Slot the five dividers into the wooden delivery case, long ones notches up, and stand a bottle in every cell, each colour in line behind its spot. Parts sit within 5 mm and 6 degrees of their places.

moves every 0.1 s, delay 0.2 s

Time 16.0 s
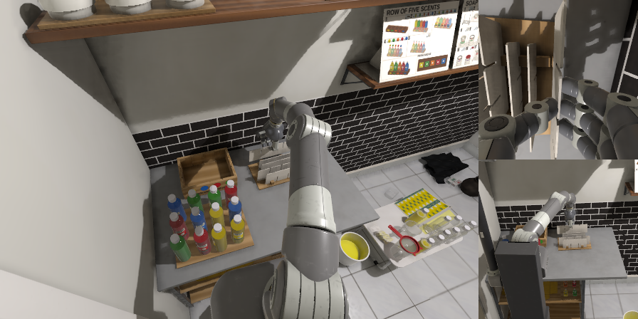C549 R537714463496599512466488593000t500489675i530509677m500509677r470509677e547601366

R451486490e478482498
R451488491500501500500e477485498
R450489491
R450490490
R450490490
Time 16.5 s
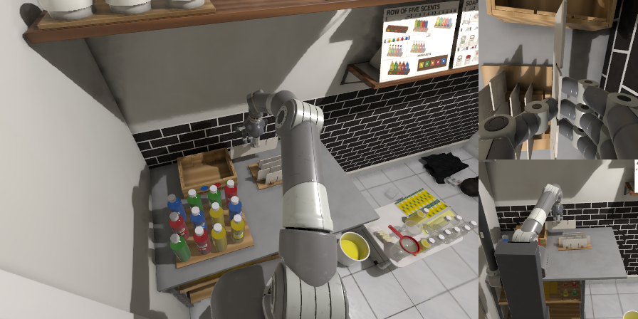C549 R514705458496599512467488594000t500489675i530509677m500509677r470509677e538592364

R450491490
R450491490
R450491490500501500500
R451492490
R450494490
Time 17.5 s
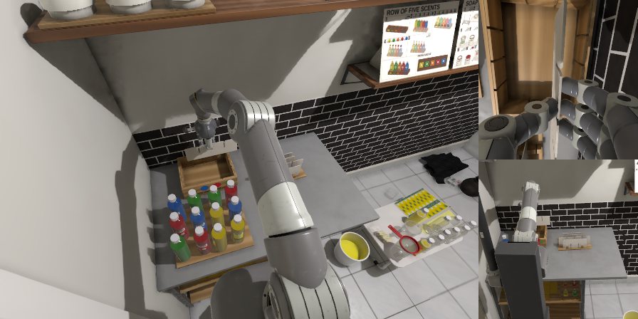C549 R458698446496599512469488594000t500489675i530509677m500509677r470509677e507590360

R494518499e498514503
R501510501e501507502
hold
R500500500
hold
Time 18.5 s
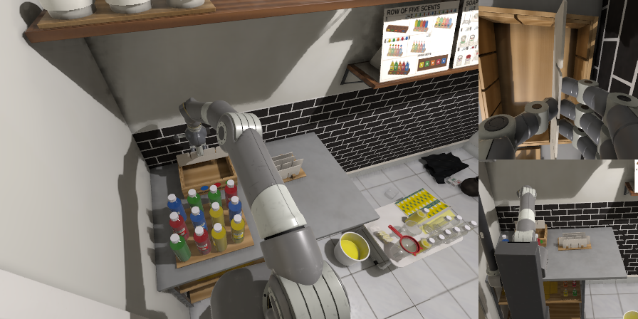C549 R449707444496599512470487594000t500489675i530509677m500509677r470509677e501599360

R500505500
R500504500501500500500
R500504500
R500504500
R500505500
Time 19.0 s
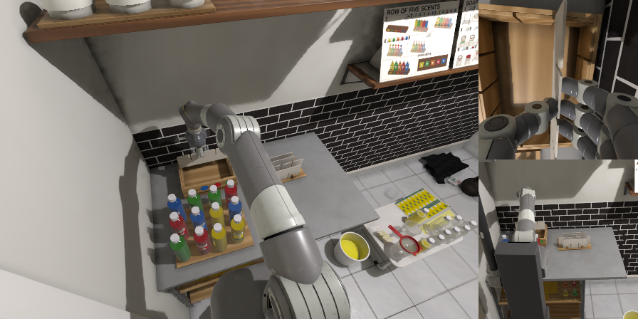C549 R449710444497599512469487594000t500489675i530509677m500509677r470509677e500601361

R500505500
hold
hold
hold
R501509500
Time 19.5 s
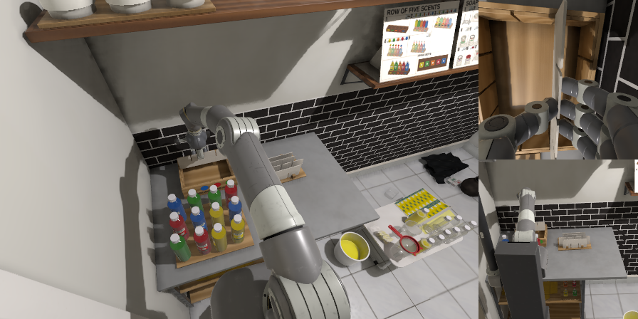C549 R449713444497599512469487594000t500489675i530509677m500509677r470509677e500602361

R500519500
R500527500
R500528500499501500500
R500525500
R500521500
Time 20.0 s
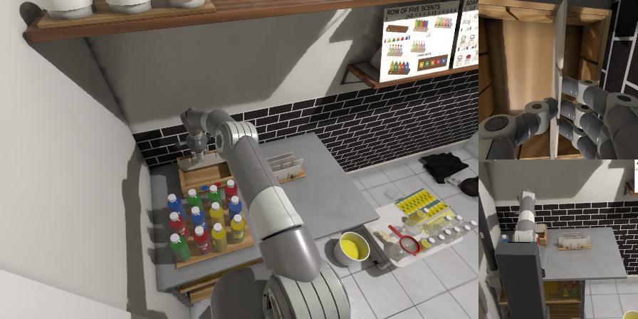C549 R449720444497599512469487594000t500489675i530509677m500509677r470509677e499608361

R500515500
R500509500
R500504500
hold
hold
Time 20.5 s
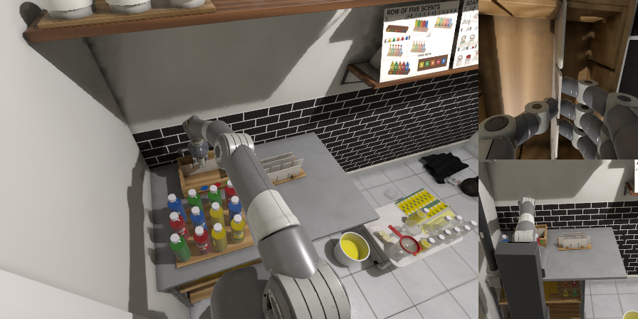C549 R449730444497599511470488595000t500489675i530509677m500509677r470509677e498618361

hold
Rt500511496i500494498m500494498r500494498
R500500500t500500501i500499500m500499500r500499500
R500499500t500499500i500502500m500502500r500502500
R501497500t500498500i500503500m500503500r500503500
R501488499t500497499i500503499m500503499r500503499
R504477500t500498499
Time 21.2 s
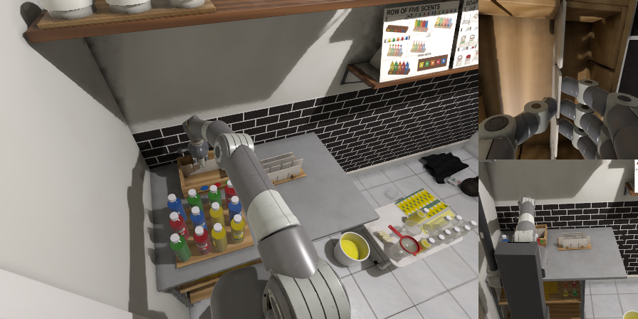C549 R449730444497599512470488595001t500487676i530511678m500511678r470511678e498617361

R519472499r500501500
R536474498t500498500i500502500m500502500r500502500
R547480498500499500500i500502501m500502501r500502501e536462504
R551487497t500498501
R553492497t500498501
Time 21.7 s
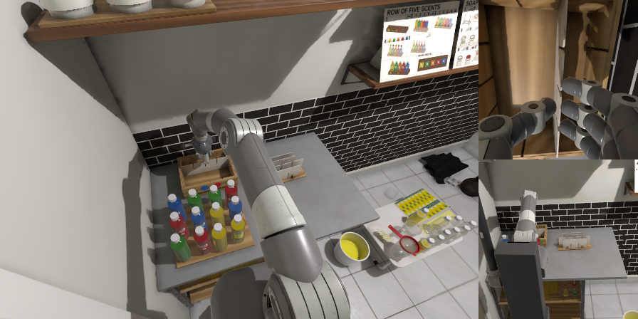C549 R460718444497599512470487595006t500485675i530514677m500514677r470514677e509598363

R552494497
R552495497499499500500
R553496497
R554496497
R553497496499500500500
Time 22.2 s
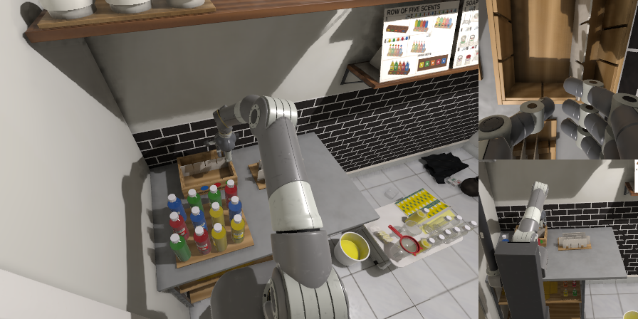C549 R489714443496599512468487594009t500483676i530515678m500515678r470515678e528586363

R553497497
R553497497499499500500
R553497498e534495494
R553498497e534497494
R553500497e532499493
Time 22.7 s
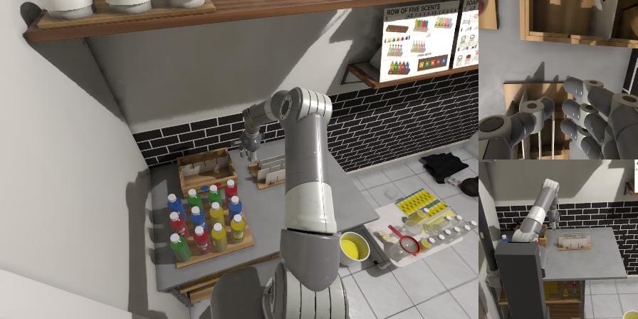C549 R518712442496599512467488594009t500483676i530515678m500515678r470515678e546581360

R552503497e530502493
R550508497500499500500e528507495
R546513497e526510496
R531518498e517514500
R515520499e508515503
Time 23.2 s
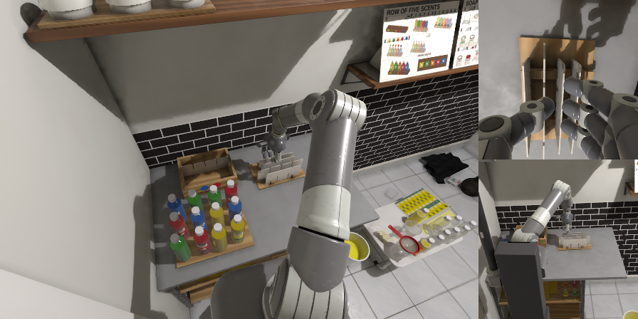C549 R544713441496599512467488593009t500483676i530515678m500515678r470515678e560582357

R504513500500500499500
hold
hold
hold
R499508500
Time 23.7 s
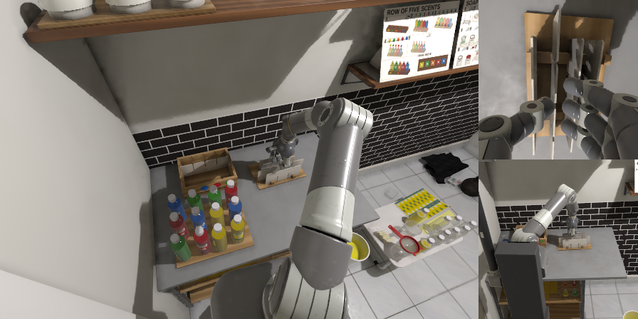C549 R553721440496599511466488593009t500483676i530515678m500515678r470515678e565588358

R499515500
R500516500
R501513500500500500500
R500512500
R499511500
